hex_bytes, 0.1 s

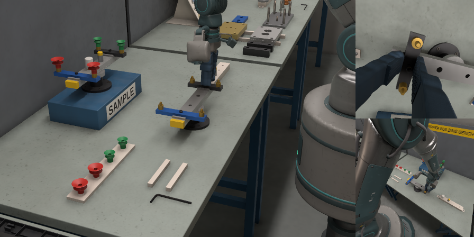R 83 643 1459, -4 99 -10, -37 -11 -92, 20. Base. Camera 744, -1 47 88, 100 1 0

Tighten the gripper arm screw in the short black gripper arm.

81180580284D7F6803C83800800800
